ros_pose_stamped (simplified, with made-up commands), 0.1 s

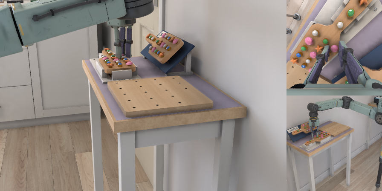R 611 437 45, 0 0 -100, 71 71 0, 24. Camera 412 -730 317, 21 92 -34, 97 -23 0
pose: {position: {x: 0.6110, y: 0.4374, z: 0.0453}, orientation: {x: -0.383, y: -0.924, z: -0.001, w: 0.000}}
gripper: {position: 0.0243}

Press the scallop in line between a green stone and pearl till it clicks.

pose: {position: {x: 0.6110, y: 0.4374, z: 0.0568}, orientation: {x: -0.383, y: -0.924, z: -0.001, w: 0.000}}
gripper: {position: 0.0331}
